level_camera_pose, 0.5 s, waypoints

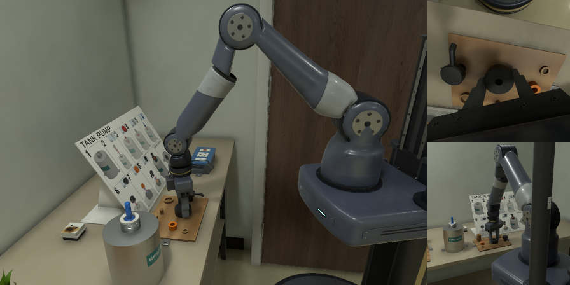R -106 502 730, 0 100 0, 31 0 -95, 51. Base. Camera 532, -1 37 93, 100 2 0
R474626432500600500531500405051 B500500500

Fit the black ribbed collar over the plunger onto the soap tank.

R472605429500600500552500414043
